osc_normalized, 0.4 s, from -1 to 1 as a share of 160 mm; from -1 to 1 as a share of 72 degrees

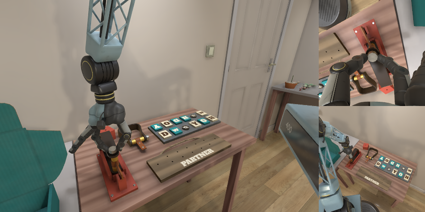R 675 -9 153, 0 0 -100, 90 44 0, 23, tips 0 -23 176, 30 126 156, 0 24 181, -30 126 155. Camera 335 353 497, 36 -85 -38, -92 -38 -2

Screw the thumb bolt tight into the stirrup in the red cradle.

[-0.002, 0.001, -0.002, 0.003, 0.000, -0.394, 0.89, 0.000, 0.000, 0.000, 0.000, 0.000, 0.000, 0.000, 0.000, 0.000, 0.000, 0.000, 0.000]
